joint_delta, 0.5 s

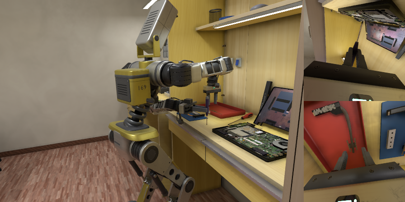R joints 94 6 -107 59 102 -78 -20, 541 -25 69, 1 0 -100, -95 32 -1, 43. L joints 34 7 -95 119 -31 -35 61, 200 -237 130, 25 -97 0, 97 25 0, 13. Torso joints 313. Base. Camera -572 -837 399, 58 78 -22, 80 -60 -5

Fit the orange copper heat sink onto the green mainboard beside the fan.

R549485500716499524733500 L501500500501501498499487 T499
